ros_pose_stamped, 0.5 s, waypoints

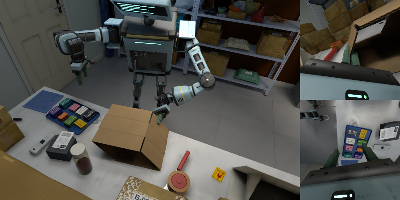R 470 -333 1070, 1 0 -100, 100 0 1, 70. L 559 114 858, 99 -11 0, -9 -78 -62, 3. Base. Camera 1326 134 1729, -74 -7 -67, -11 99 2
right_pose: {position: {x: 0.4704, y: -0.3331, z: 1.0698}, orientation: {x: 0.706, y: 0.708, z: 0.004, w: 0.003}}
right_gripper: {position: 0.0704}
left_pose: {position: {x: 0.5594, y: 0.1142, z: 0.8584}, orientation: {x: -0.656, y: 0.269, z: -0.678, w: 0.194}}
left_gripper: {position: 0.0032}
base: {forward: 0.0000, left: 0.0000, turn_left: 0.000}

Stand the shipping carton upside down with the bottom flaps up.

right_pose: {position: {x: 0.4712, y: -0.3315, z: 1.0810}, orientation: {x: 0.749, y: 0.662, z: 0.004, w: 0.003}}
right_gripper: {position: 0.0674}
left_pose: {position: {x: 0.5790, y: 0.1280, z: 0.9119}, orientation: {x: -0.700, y: 0.303, z: -0.629, w: 0.151}}
left_gripper: {position: 0.0004}
base: {forward: -0.0001, left: 0.0000, turn_left: 0.000}
